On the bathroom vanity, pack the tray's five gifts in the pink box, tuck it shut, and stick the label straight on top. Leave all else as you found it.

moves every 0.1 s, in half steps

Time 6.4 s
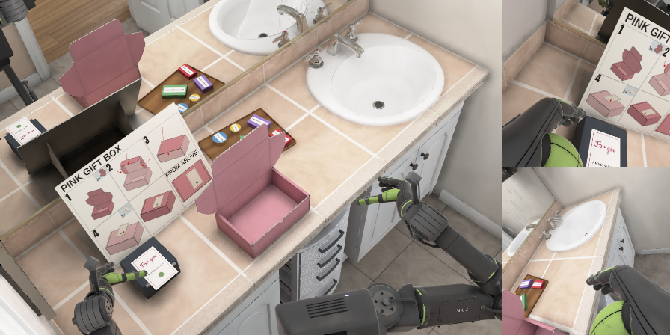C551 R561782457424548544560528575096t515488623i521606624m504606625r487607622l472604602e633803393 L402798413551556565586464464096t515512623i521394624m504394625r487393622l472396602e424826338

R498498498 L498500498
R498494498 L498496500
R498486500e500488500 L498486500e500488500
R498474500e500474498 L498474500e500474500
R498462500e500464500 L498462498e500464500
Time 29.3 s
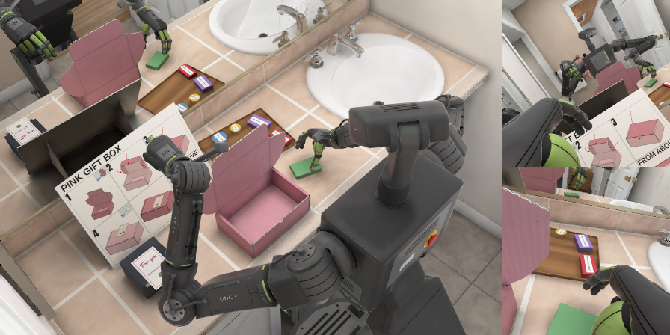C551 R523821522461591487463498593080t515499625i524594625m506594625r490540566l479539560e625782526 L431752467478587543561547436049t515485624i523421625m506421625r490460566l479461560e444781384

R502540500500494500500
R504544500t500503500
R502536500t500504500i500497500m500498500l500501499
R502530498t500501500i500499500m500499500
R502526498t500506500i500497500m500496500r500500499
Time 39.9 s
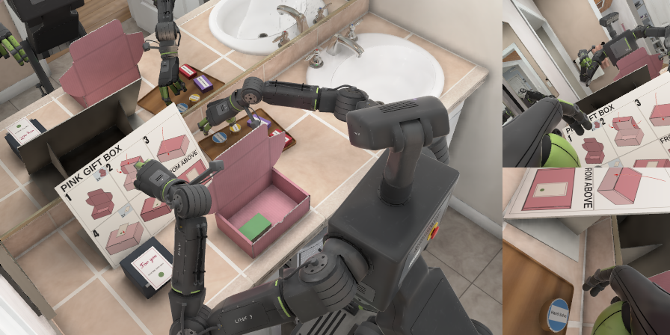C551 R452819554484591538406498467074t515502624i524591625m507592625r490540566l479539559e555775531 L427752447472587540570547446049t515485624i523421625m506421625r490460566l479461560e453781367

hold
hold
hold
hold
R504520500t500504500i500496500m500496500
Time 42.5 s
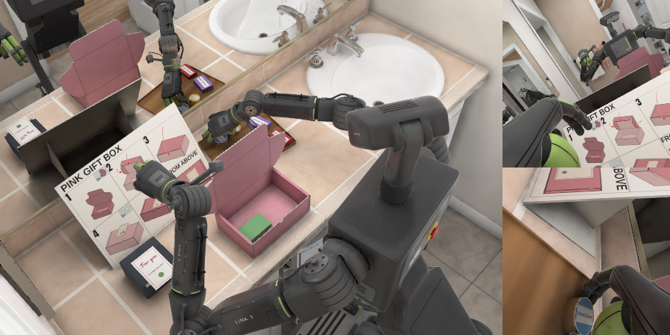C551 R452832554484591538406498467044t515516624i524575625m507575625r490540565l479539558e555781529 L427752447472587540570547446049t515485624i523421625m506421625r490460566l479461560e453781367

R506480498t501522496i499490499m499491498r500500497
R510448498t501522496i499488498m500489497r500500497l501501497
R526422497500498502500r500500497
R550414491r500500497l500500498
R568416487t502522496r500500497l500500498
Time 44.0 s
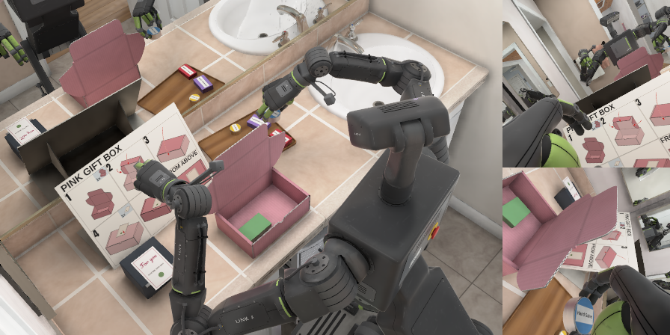C551 R500781531474591532419497441043t516517624i524575625m507574625r490542556l478542551e599763544 L427752448472587540570547446049t515485624i523421625m506421625r490460566l479461560e453781367

R573450433500472500500e550472497
R564464423500476498500e540476499
R544482411498480498500
R516508404
R486530406498500500500
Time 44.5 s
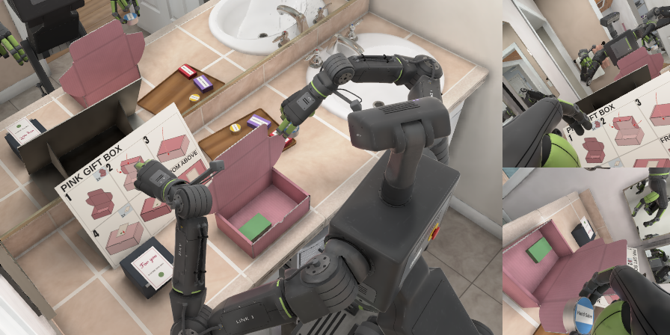C551 R511777509469591527430498429043t516517624i524575625m507574625r490542556l478542551e606759543 L427752448472587539570547446049t515485624i523421625m506421625r490460566l479461560e453781368

R464550411498508500500
R454556417500512500500
R452558421500512500500
R452558421500510500500
R452558423500510500500
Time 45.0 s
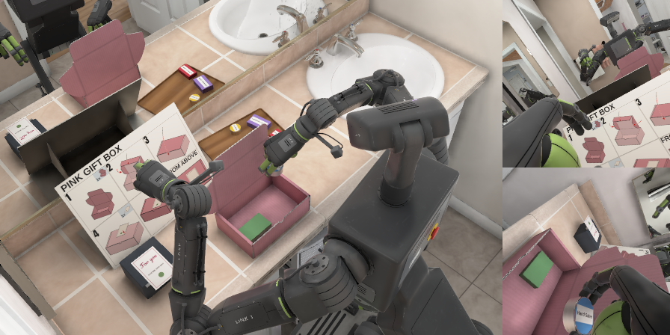C551 R498793487472591530423498436043t516517624i524575625m507574625r490542556l478542551e582769542 L427752448472588539570547446049t515485624i523421625m506421625r490460566l479461560e453781368

R452558423500510500500
R454560423500510500500
R453562425500510502500
R463562441500508502500
R481560466
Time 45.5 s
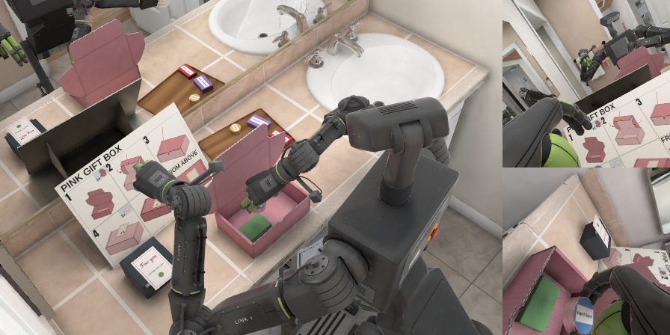C551 R486810469475591532418497443043t516517624i524575625m507574625r490542556l478542551e559783530 L426752447472588539570547446049t515485624i523421625m506421625r490460566l479461560e453781367

R494544488
R502520500500500500500
hold
hold
hold
hold
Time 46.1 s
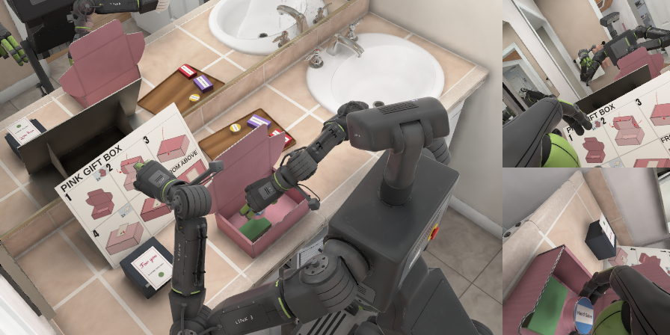C551 R486814468475591532418497443043t516517624i524575625m507574625r490542556l478542551e559786528 L426752447472587540570547446049t515485624i523421625m506421625r490460566l479461560e453781367

hold
hold
R502498502
hold
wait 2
R506524500
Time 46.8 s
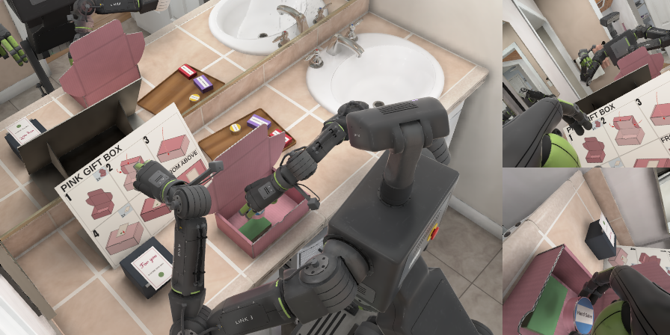C551 R485815469475591532418497443043t516517624i524575625m507574625r490542556l478542551e559786529 L426752447472587540570547446049t515485624i523421625m506421625r490460566l479461560e453781367

R508552500
R508554502
R508542502
R506532500
R504526500
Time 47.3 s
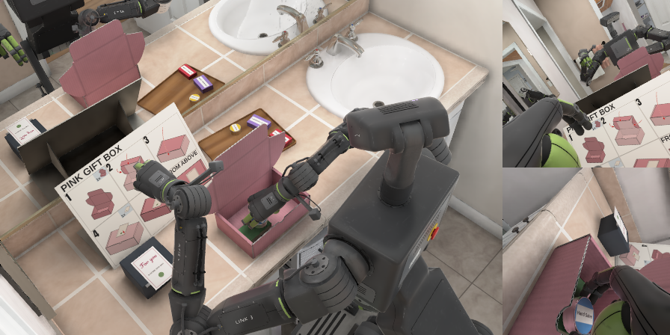C551 R487827469475591532418497443043t516517624i524575625m507574625r490542556l478542551e564793527 L427752447472587540570547446049t515485624i523421625m506421625r490460566l479461560e453781367

R502514500
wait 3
Rt501511498i499494499m500495499
R502500500t500501500i500500501m500499500
R502498500t500498500i500502500m500502500
R502492502t500496500i500504500m500504500
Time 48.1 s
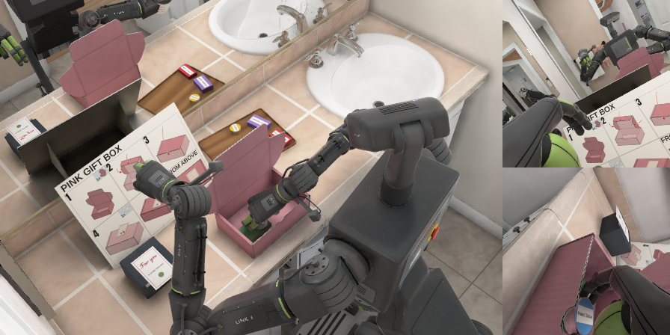C551 R487828469475591532418497443047t515515624i524576626m507576625r490542556l478542551e565793527 L426752447472587540570547446049t515485624i523421625m506421625r490460566l479461560e453781367

R502468502t500491500i500511499m500511500r500499502l500499502
R506444506t500488500i500513500m500514500r501497503l500498504
R520436524500494500500t500491500m500510500r500499506l500499503
R535438549500488500500t500496500i499504500l501498503
R551452569500482500500r500500503l501498503e585438558
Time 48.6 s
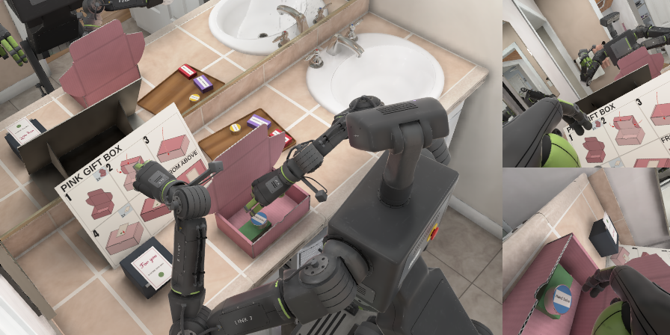C551 R492814476473591530422497438071t515503624i524589625m507589625r490540562l478539556e568785533 L426752447472587540570547446049t515485624i523421625m506421625r490460566l479461560e453781367

R562468581500480500500t500501500r500500502l501499503e613434554
R564474587500478500500r500500502
R564476587500476500500r500500502l500500502
R562476585500476500500r500500502
R562476585500478500500r500500502l500500501
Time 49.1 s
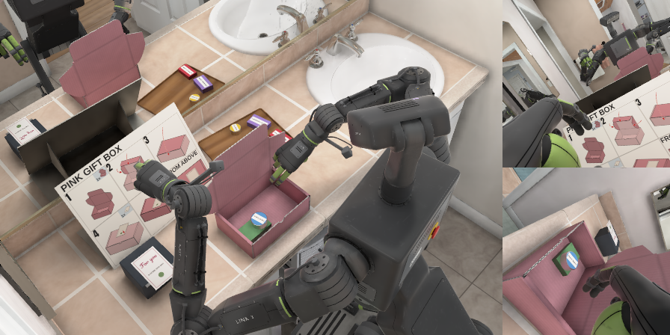C551 R508808498467591524436497423070t515504624i523589625m507589625r490540565l478538559e601768542 L427752448472587540570547446049t515485624i523421625m506421625r490460566l479461560e453781367

R562476587500478500500
R560476589500478500500
R554480591500476498500
R544484593500476498500
R520494596500482500500
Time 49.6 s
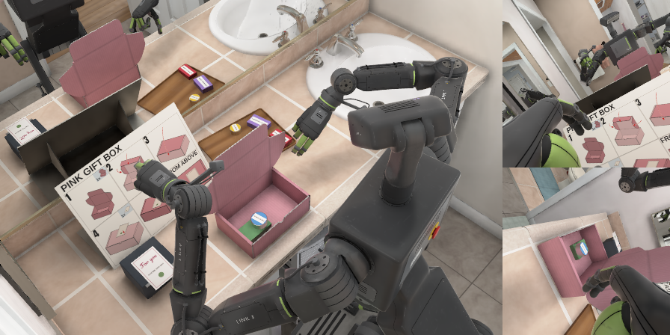C551 R522803523462591517453497412070t515504624i523589625m507589625r490540566l478539559e623758538 L427752448472587540570547446049t515485624i523421625m506421625r490460566l479461560e453781367

R494506598
R466516591500500500500
R446524581500506498500
R437528575500508498500e428524517
R431528571502510500500e420522514
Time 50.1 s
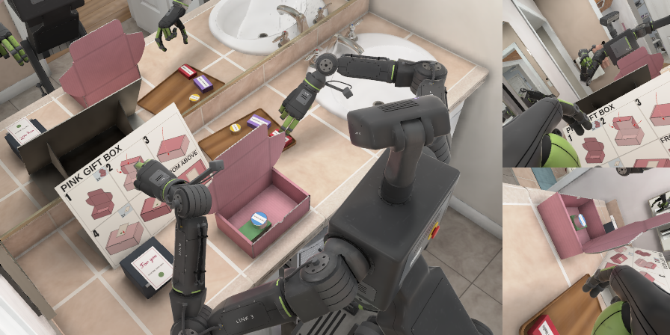C551 R510809547463591517452496413070t515504624i523589625m507589625r490540566l478539559e611763542 L427752448472588539570547446049t515485624i523421625m506421625r490460566l479461560e453781367

R429528569502510500500e416522510
R431530567502508500500
R431530569502508500500
R431530569502510500500
R437526559502508500500
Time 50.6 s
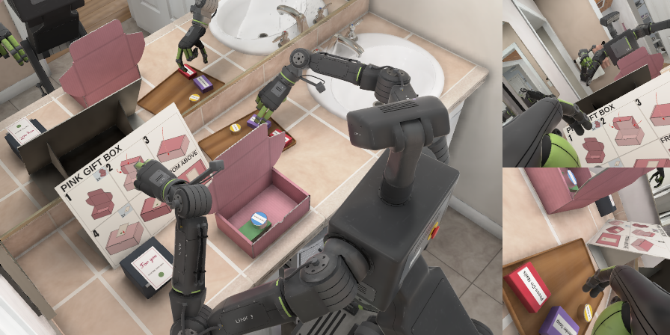C551 R491817567464591519445496417070t515504624i523589625m507589625r490540566l478539559e586769543 L427752448472588539570547446049t515485624i523421625m506421625r490460566l479461560e453781367

R449520545502506500500
R471510525
hold
R502496498502502500500
hold
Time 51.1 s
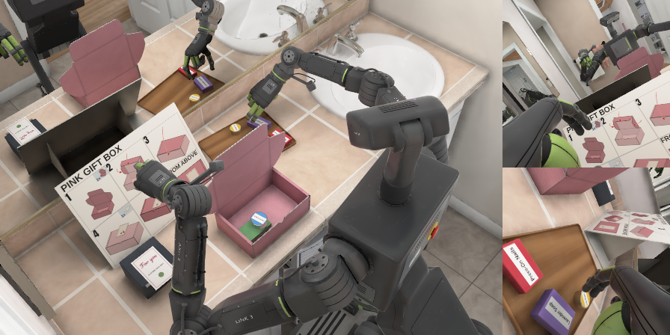C551 R486819572465591521443497418070t515504624i523589625m507589625r490540566l478539559e575769541 L427752448472587539570547446049t515485624i523421625m506421625r490460566l479461560e453781367

hold
R500500498
hold
R502510498t500503500i500498500m500499500
R502528498t501510500i500495500m500495500r500500499l501501499 L502498498
